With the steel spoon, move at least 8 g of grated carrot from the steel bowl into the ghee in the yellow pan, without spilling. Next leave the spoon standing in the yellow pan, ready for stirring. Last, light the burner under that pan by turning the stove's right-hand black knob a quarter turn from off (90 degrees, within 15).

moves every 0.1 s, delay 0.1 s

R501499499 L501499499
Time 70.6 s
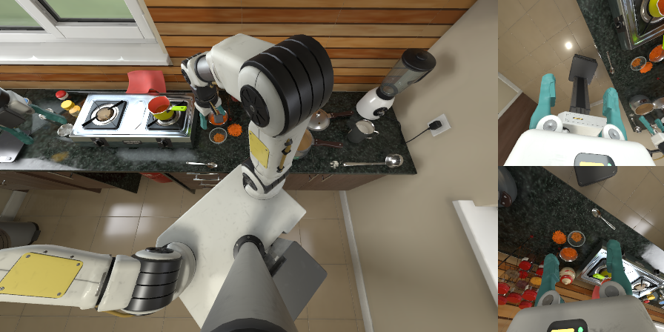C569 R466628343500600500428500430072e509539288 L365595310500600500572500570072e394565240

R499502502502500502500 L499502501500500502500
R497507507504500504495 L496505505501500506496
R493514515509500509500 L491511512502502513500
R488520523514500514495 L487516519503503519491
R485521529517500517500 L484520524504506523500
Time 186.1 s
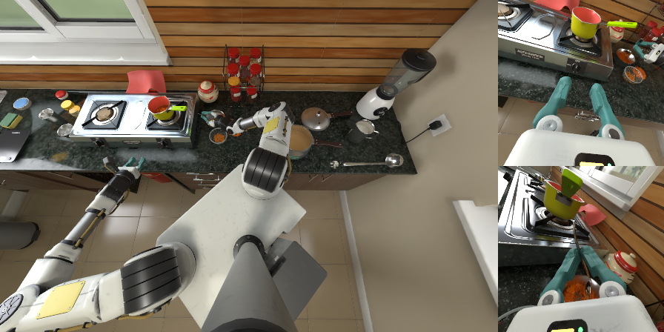C569 R433688397412510546528432568001e530627348 L375671324501545589600500499029e380613207

R494488488499496499500e505494500
R497493493e502498500
hold
hold
hold
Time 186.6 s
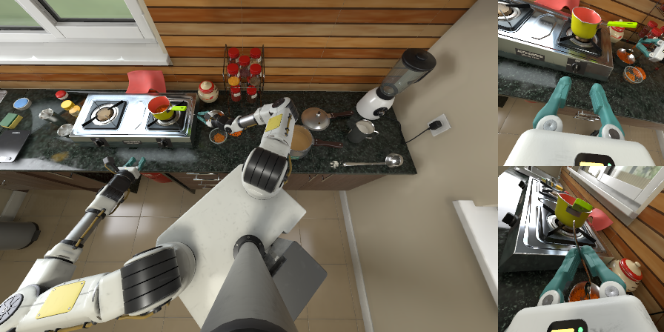C569 R431684394410512542524433570001e531625349 L375671324501545589600500499029e380613207

hold
hold
R497503499501503498500
R493508500503507497500
R489513501504510497500
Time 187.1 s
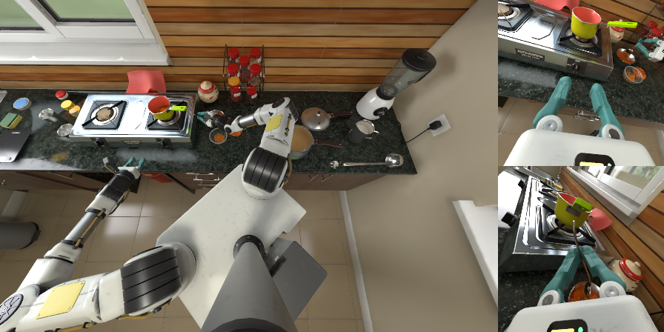C569 R430685394411513544525432569001e530628348 L375671324501545589600500499029e380613207

R487516501504512496500
R488518501504512495500
R490518500504510495500
R494517498505506495500
R496516497505503495500
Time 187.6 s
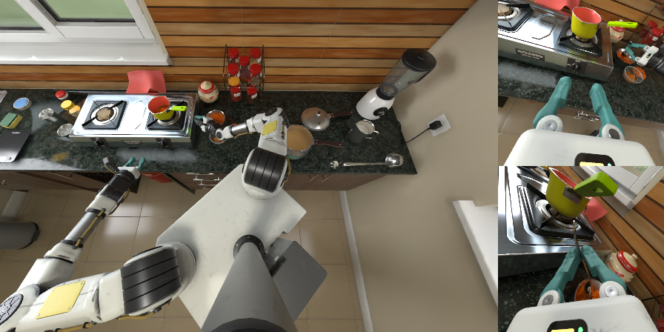C569 R424694394421515560531425559001e523638346 L375671324501545589600500499029e380613207

R497516496505501495500
R498516496504501495500
R499516497504499494500
R499515497504498493500
R500513498503496490500
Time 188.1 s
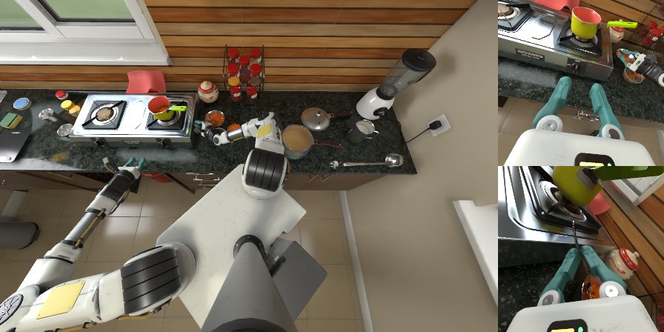C569 R423703393423517562524418552001e517641345 L375671324501545589600500499029e380613207

R501512499502494488500e497495503
R503510500501493487500
R504509501500494488500
R505507502499495489500
R504506503500496491500
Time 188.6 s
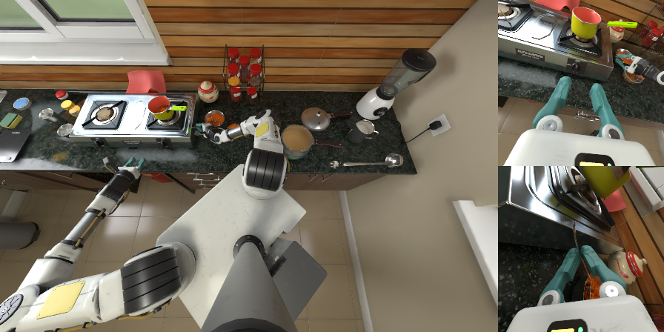C569 R423709393423531555501414551001e516637347 L375671323501545589600500499029e380613207

R504505502501498494500
R504504502502499496500
R504502502502500497500
R504502503503500498500
R504503503503500498500
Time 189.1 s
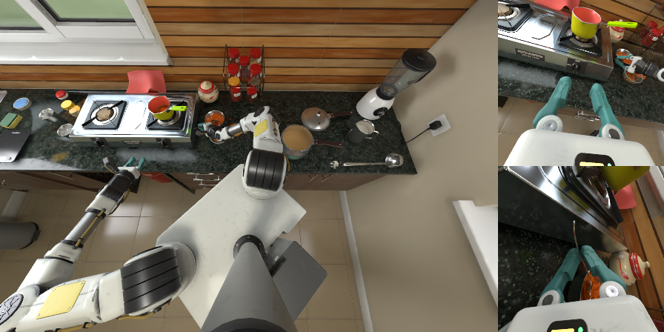C569 R425712395424537554492413549001e515636348 L375671323501545589600500499029e380613207

R504503503502500498500
R504502502502500497500
R504502502502500497500
R504502503502500498500
R504502503502500498500
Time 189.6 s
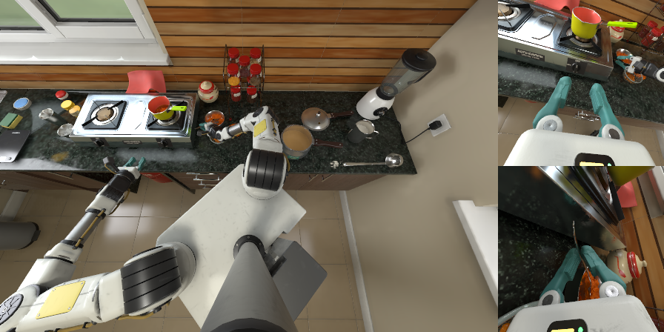C569 R427713397426538555488411545001e515636348 L375671324501545589600500499029e380613207

R504502503502500498500
R504502503502500498500
R503501503502500498500
R502501502503500498500
R502500501502501498500
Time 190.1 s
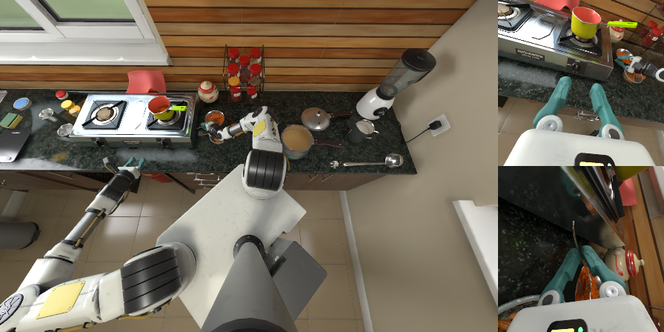C569 R428715399427538557485410541001e514636348 L375671324501545589600500499029e380613207

hold
R501499500501500499500
hold
R501498500501500499500
R501497500501500499500
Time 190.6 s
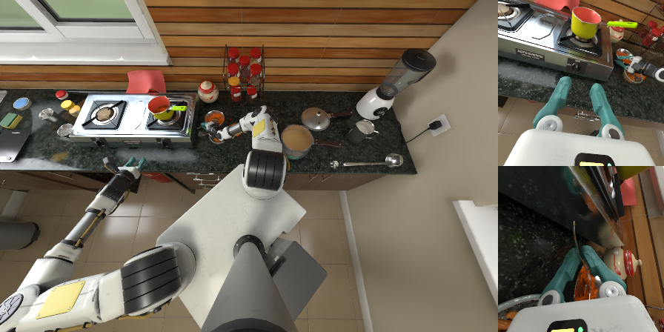C569 R429715399428539558483410539001e514635348 L375671324501545589600500499029e380613207

R501496500502500498500
R501496499502500498500
R501497499503500498500
R500497499503500498500
R500497499503500497500
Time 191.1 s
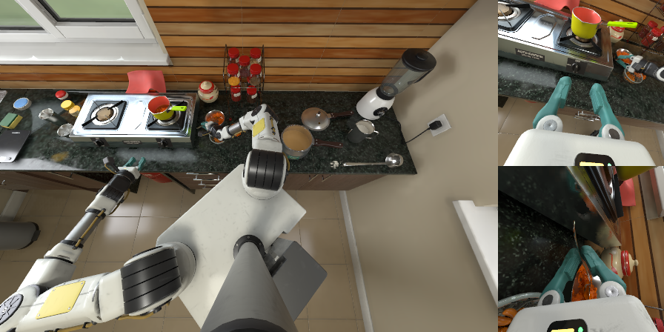C569 R429714399429539559480409536001e513634349 L375671323501545589600500499029e380613207

R500497499504500497500
R500498499504500496500
R500498498504500496500
R500498498504500497500
R500497498504500497500
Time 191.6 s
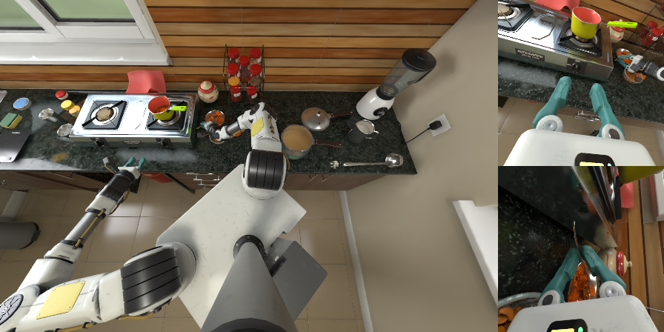C569 R429713399432539561474408530001e512632350 L375671323501545589600500499029e380613207

R499496497506501499500
R498495496508501500500
R497495495509501501500
R496494494509501502500
R496491493508501503500
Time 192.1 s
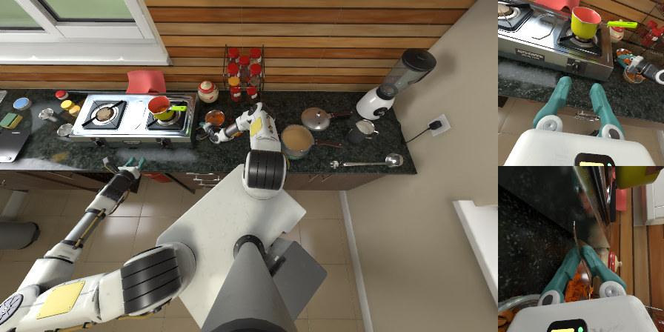C569 R427711397433532567474405519001e510634349 L375671323501545589600500499029e380613207

R496488492507501503500
R496486491506500503500
R495485490505500503500
R496486492504500503500
R497489494503501503500
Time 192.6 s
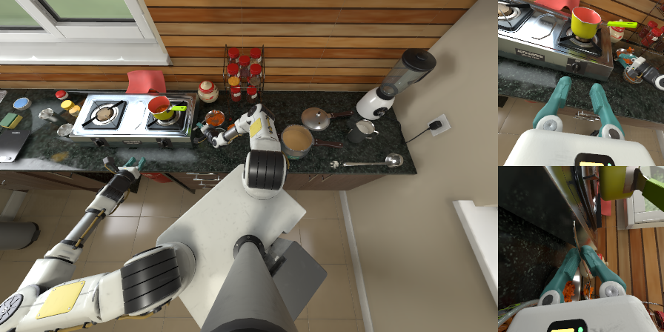C569 R425705393432522570479403509001e510634349 L375671323501545589600500499029e380613207

R499494496
R500497498501500500500
hold
hold
hold
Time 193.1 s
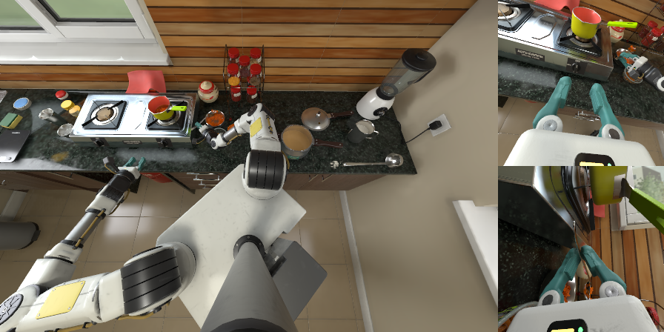C569 R424703392432519571480402507001e510633349 L375671323501545589600500499029e380613207

hold
hold
R500497497497499503500
R499494496493498506500
R498492495490497509500
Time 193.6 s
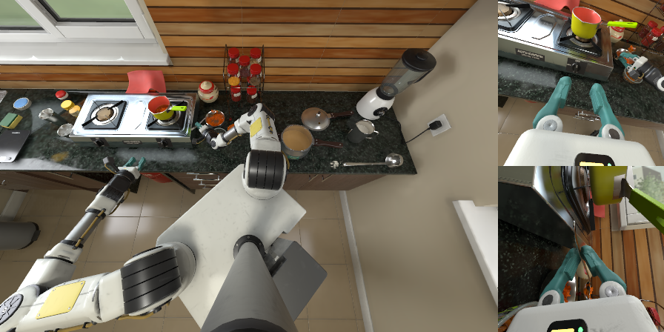C569 R424703391431519570483402510001e511633350 L375671323501545589600500499029e380613207

R498491495488496510500
R500490496487496511500e514498500
R500490497487496512500
R501490498487496512500
R502491499487495511500
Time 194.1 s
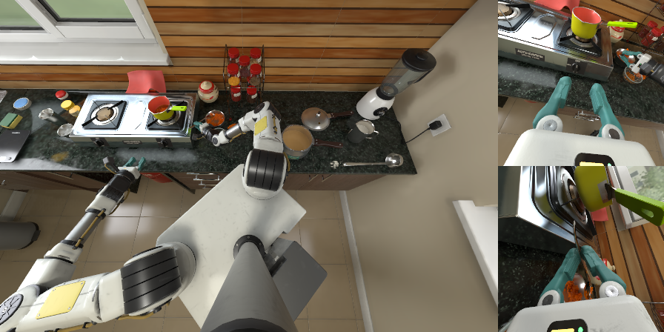C569 R423698390423520561500405531001e518632350 L375671323501545589600500499029e380613207

R503492500487495511500
R503493501487496511500
R504493502486496511500
R504494503487496511500
R504497503489497510500
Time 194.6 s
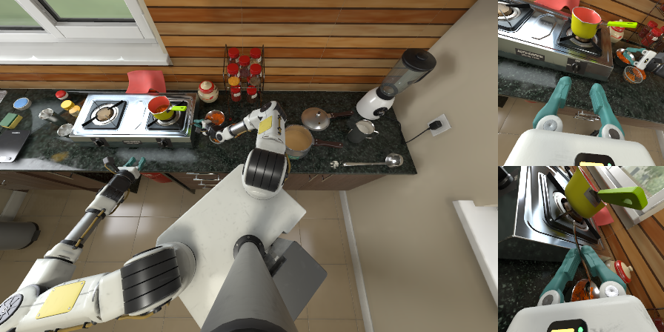C569 R424695390415518550515417554001e522630349 L375671324501545589600500499029e380613207

R503500502491497508500
R501506500497498503500
R500511498503499499500
R499514496505500497500
R498515495505500497500
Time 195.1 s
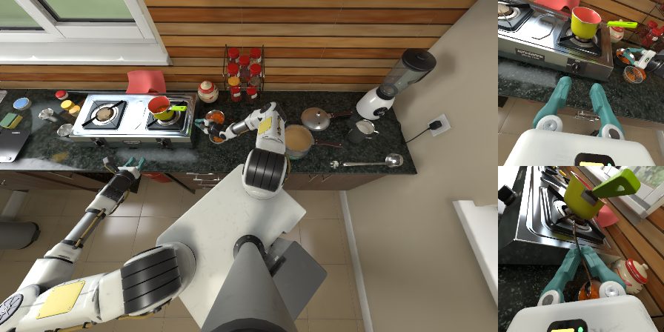C569 R425698391412515546518422560001e520633349 L375671323501545589600500499029e380613207

R498515496505500496500
R499514497505499494500
R500513498505497491500e495503499
R502512499505495490500
R503510501504494489500
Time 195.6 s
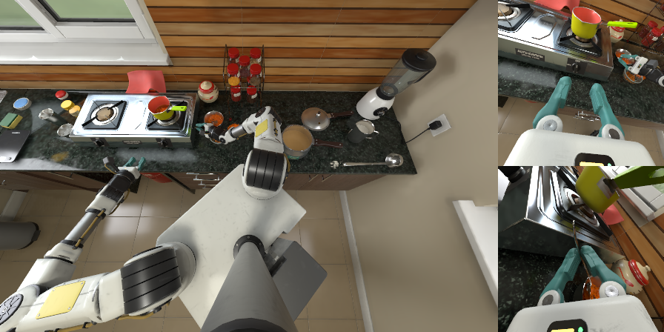C569 R424706390413520545508415553001e517636348 L375671323501545589600500499029e380613207

R503508502503495489500
R503507503502496490500
R504506503502496492500
R503504502502497495500
R503503502502499497500
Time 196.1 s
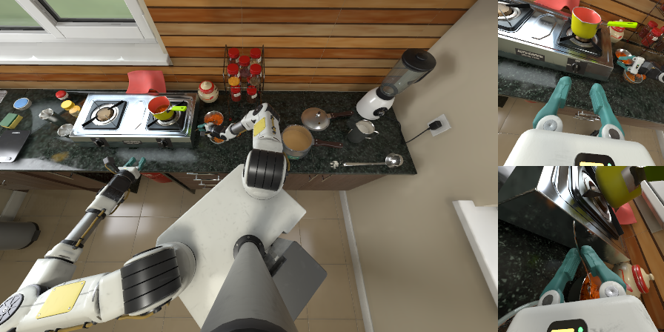C569 R425711391414532539489413548001e514632349 L375672323501545589600500499029e380613207

R503503503503500498500
R503503503503501498500
R503503503503501498500
R503503503503500498500
R503502503503500498500
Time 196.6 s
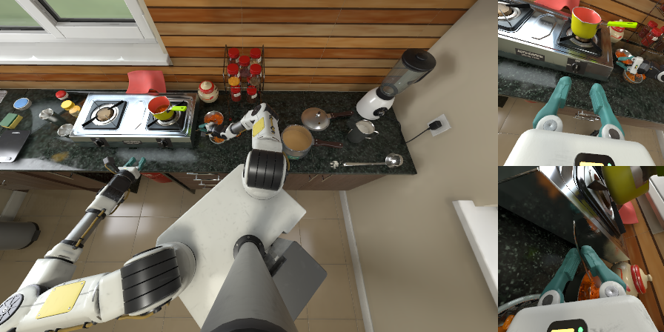C569 R426713393415534540486411544001e514634349 L375671323501545589600500499029e380613207

R503502503502500498500
R504502503502500498500
R503501503503500499500
R503501503503500499500
R503501503503500498500
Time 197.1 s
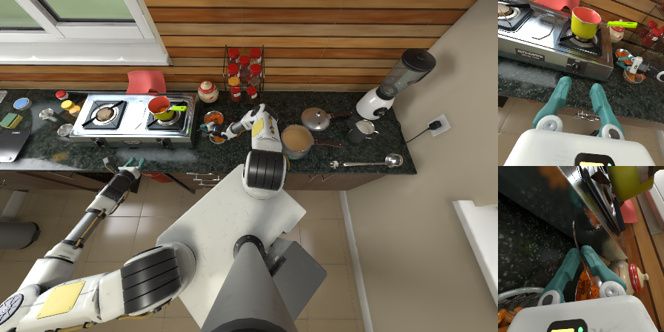C569 R428714395416534542483410540001e513634349 L375671324501545589600500499029e380613207

R502500502503500498500
R502500501503500498500
hold
R501499500
hold
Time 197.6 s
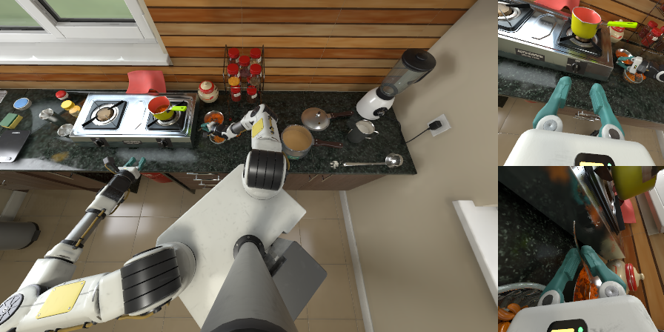C569 R429714396417535543481409536001e513634349 L375671324501545589600500499029e380613207

R501498500501500499500
R501497500502500499500
R501496500503500499500
R500497499503500499500
R500497499503500498500
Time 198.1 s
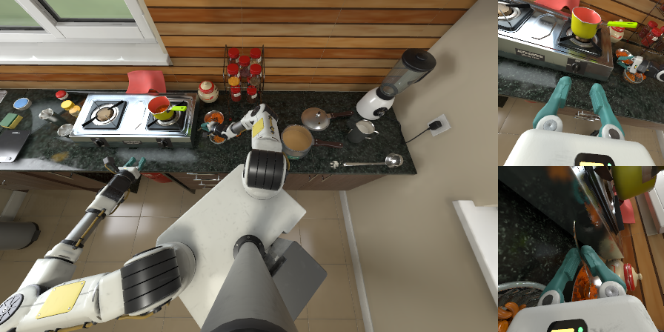C569 R429714396417535544479408534001e514634349 L375671323501545589600500499029e380613207

R501497499503500498500
R501497499504500498500
R500498499504500498500
R500498499504500497500
R500498498504500497500
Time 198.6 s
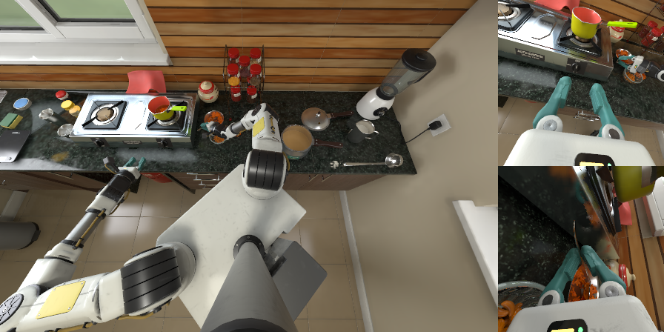C569 R428713396419535546476407528001e514633349 L375671323501545589600500499029e380613207

R500497498504500498500
R500497497505501498500
R500497497505501498500
R500497496506500499500
R499497494507500500500
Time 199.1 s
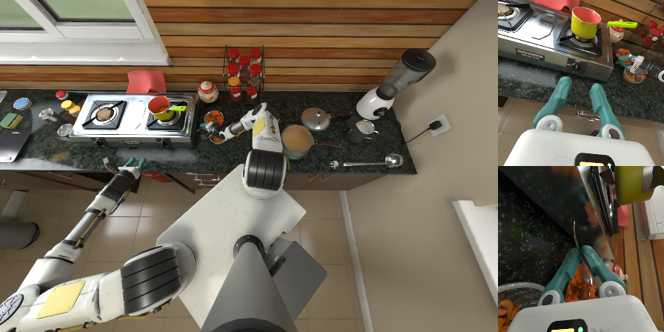C569 R428712395420535550472406521001e514633349 L375671323501545589600500499029e380613207

R499496493508501501500
R499495493508501502500e503507497
R500491491507501503500e507505497
R501488489505501503500
R502485490504500504500
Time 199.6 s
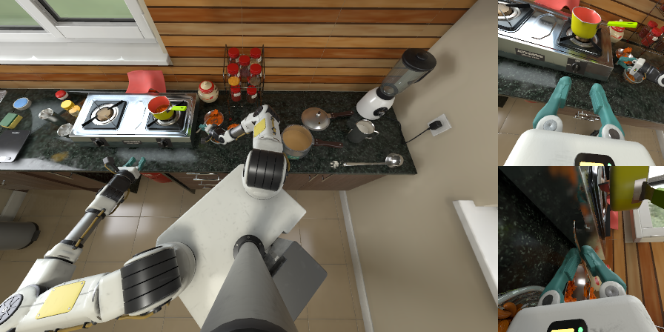C569 R428709392420526555474404509001e517635348 L375671323501545589600500499029e380613207

R501485490504500504500
R501487491504500504500
R501490493503500503500
R501494496502500502500
R501497498
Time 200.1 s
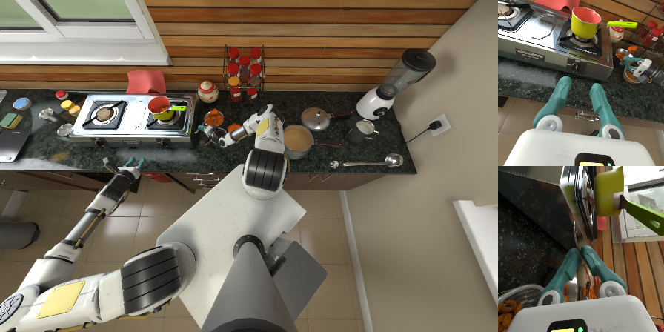C569 R428703388419519556480402504001e520634348 L375671324501545589600500499029e380613207

hold
hold
hold
hold
R500496497501499500500
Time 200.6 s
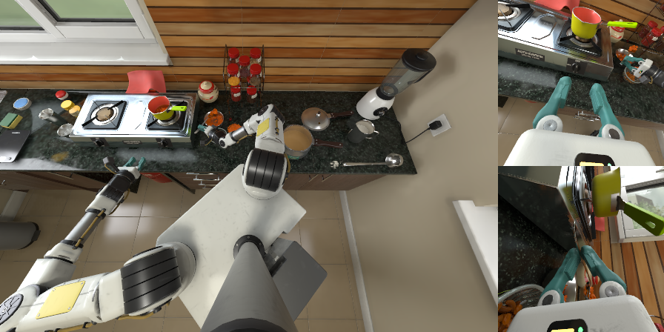C569 R428703387419518556480402503001e520634348 L375671324501545589600500499029e380613207

R500493494502497500500
R501489490503495500500
R502485487504493500500
R502479485505492500500
R502474485504492501500
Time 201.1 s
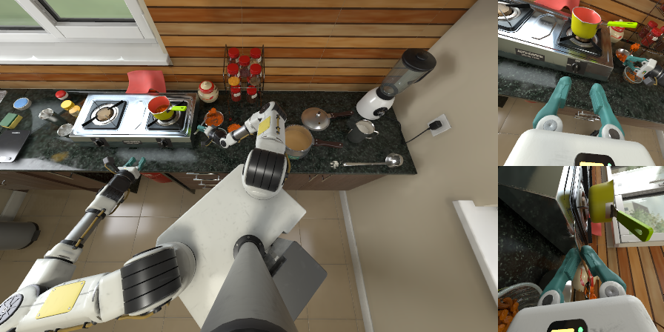C569 R428698383415516550480402498001e523629350 L375671323501545589600500499029e380613207

R503469488503493501500
R504465492503494501500
R504462496502495500500e514472502
R503461497
R499460498500498501500
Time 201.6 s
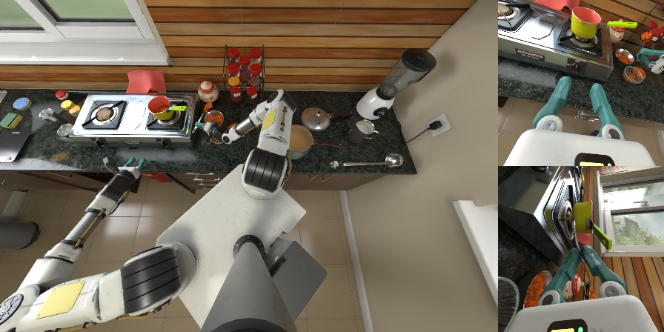C569 R430682379410514542481402491001e529615351 L375671324501545589600500499029e380613207

R493461499
R485462499
R479465499501501500500
R473470499500502500500
R469476499500502501500
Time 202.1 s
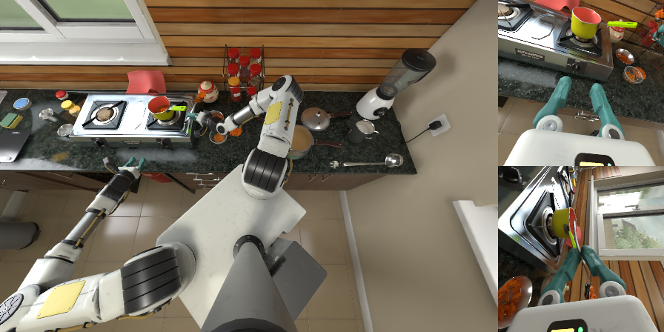C569 R423663379410514542481402491001e527603352 L375671324501545589600500499029e380613207

R464483499500502501500
R460490499499502500500
R457496499499502500500
R455499499499503501500
R455501499499503501500
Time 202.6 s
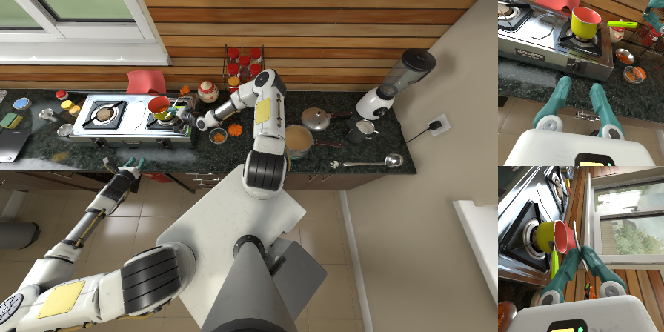C569 R403658379411513545482402493001e509604355 L375671324501545589600500499029e380613207

R455501499499502500500
R455502498498502501500
R457502498497502501500
R459502497495502503500
R463503496492502504500
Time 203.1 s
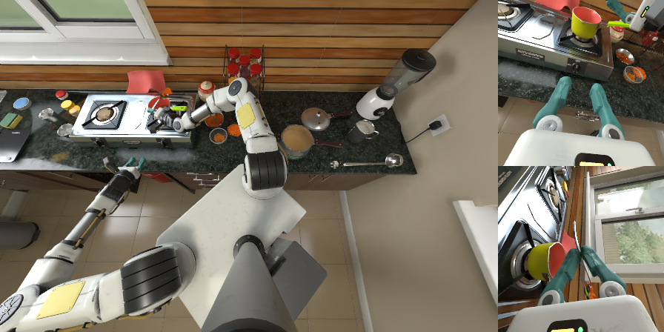C569 R379659379413513547484401498001e489611351 L376671323501545589600500499029e381613207

R467504494490501506500
R470503494488500508500
R475502496485500510500
R479500499483501511500
R486496505481503513500
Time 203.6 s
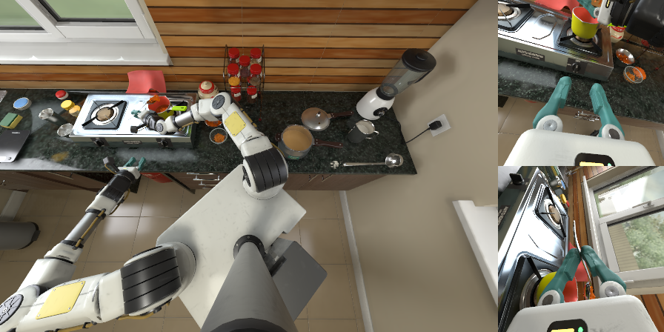C569 R362660377412511545498402520001e477620345 L376671323501545589600500499029e381613207

R493491510479505516500
R502487517477508518500
R508486522476509519500
R512485527476510520500
R514486529475510520500
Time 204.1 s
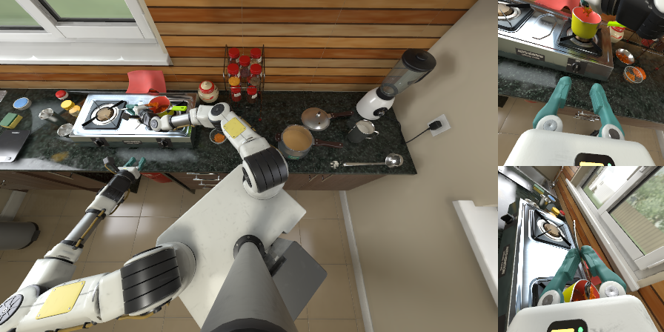C569 R360655385415505552529422555001e477627343 L376671323501545589600500499029e381613207

R516488530475511520500
R517489531476513520500
R519491532476514521500
R522494533476515521500
R525497532476514522500e503511496
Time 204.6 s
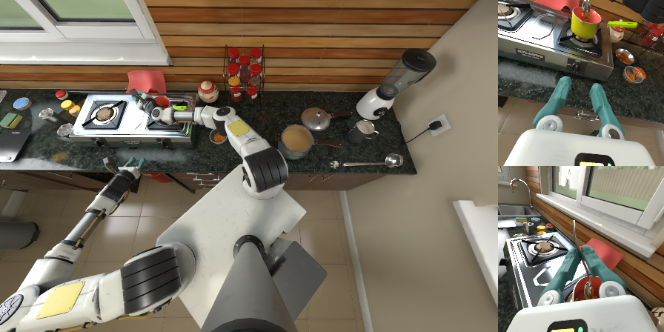C569 R368650401427502568564468570001e479631342 L376671323501545589600500499029e381613207

R528501530476513522500
R531505527477512524500
R531509524478512524500
R529511520481510522500e508508500
R524512515485508519500e507503502
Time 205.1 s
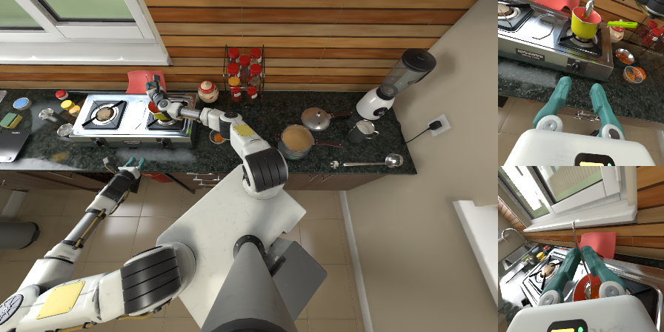C569 R382653416442507581579526555001e484637342 L376671323501545589600500499029e381613207

R518510510489506515500e505499503
R511507505492504510500
R506502502
hold
R498496497503498497500
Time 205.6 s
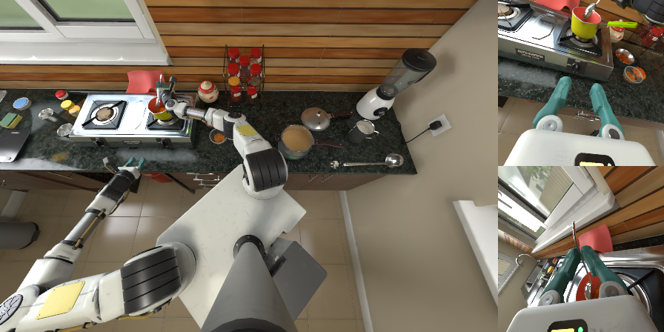C569 R388657420447509584576549543001e486637342 L376671323501545589600500499029e381613207

R493492495507495493500
R486487491513491487500
R481484487517487482500
R477485482521485478500
R476488478522484477500
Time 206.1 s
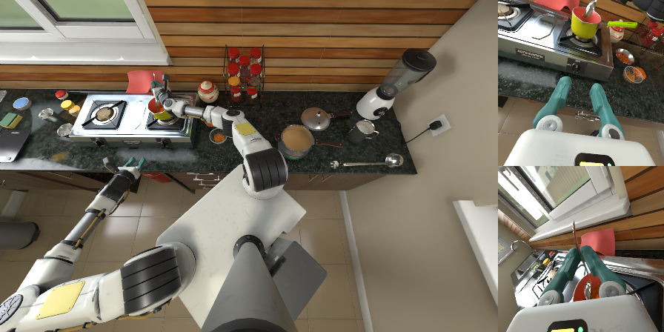C569 R381652416436505577576522561001e484632344 L376671323501545589600500499029e381613207

R478494476523483478500
R481500476523483479500
R485506476523482480500
R489511476523482481500
R493516478521483483500
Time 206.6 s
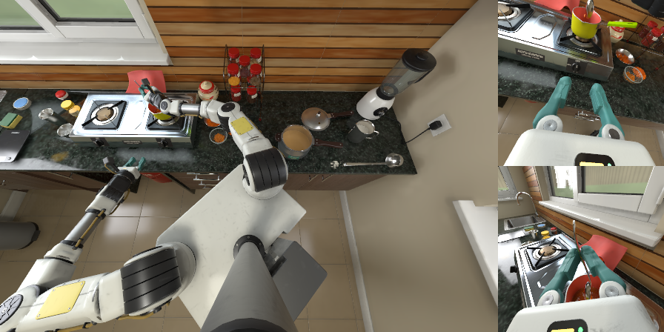C569 R371652404418505557552466578001e483627346 L376671323501545589600500499029e381613207

R496518480519485485500
R498517484516489488500
R500516488513493491500
R500514491510496494500
R500514494508497495500
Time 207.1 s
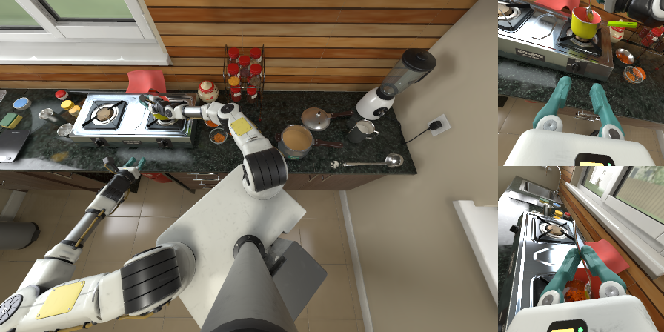C569 R368661396410510542525434571001e483629345 L376671323501545589600500499029e381613207

R501514495508498495500
R502514495508498495500
R501513494508498495500
R501513495507498495500
R501511496506499496500
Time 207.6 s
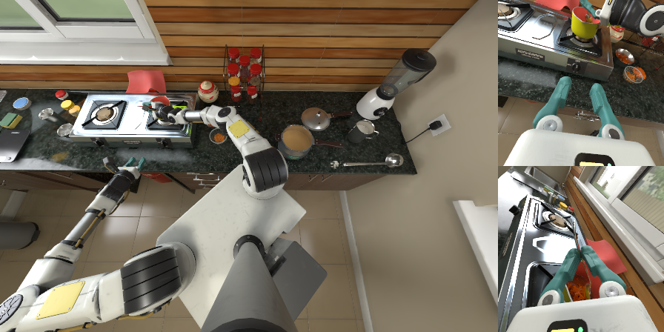C569 R368669394409512540516423561001e480631343 L376671323501545589600500499029e381613207

R501509497505500497500
R501508497505500498500
R501508497505500498500
R501508497504500498500
R501507497504500498500
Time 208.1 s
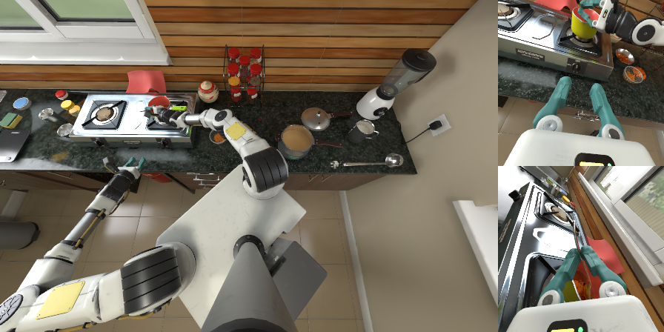C569 R367675393409513540512417554001e478633340 L376671323501545589600500499029e381613207

R502507497504500498500
R502506498504500498500
R501504498
R501502499501501499500
R502500499
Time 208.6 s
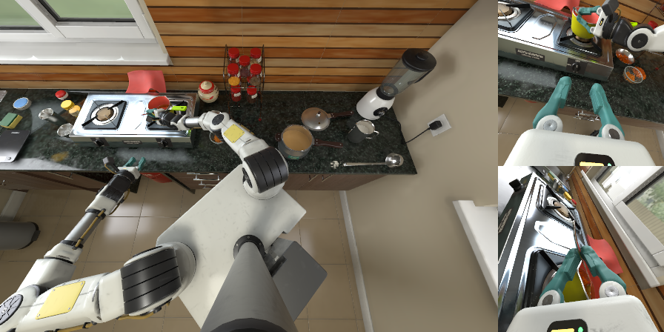C569 R367678392410514541509413549001e476634339 L376671323501545589600500499029e381613207

R502499499500500500500
hold
hold
hold
hold
